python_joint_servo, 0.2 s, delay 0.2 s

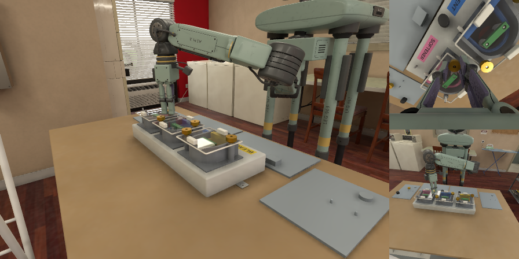R joints -34 105 72 97 72 105 166, 692 -145 121, 0 0 -100, 81 58 0, 24. Torso joints 589. Base. Camera 1073 500 309, -56 -75 -34, -79 61 -3
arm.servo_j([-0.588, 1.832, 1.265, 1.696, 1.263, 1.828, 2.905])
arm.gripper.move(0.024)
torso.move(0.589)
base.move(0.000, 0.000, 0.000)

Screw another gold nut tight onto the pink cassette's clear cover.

arm.servo_j([-0.605, 1.889, 1.313, 1.697, 1.216, 1.771, 2.312])
arm.gripper.move(0.040)
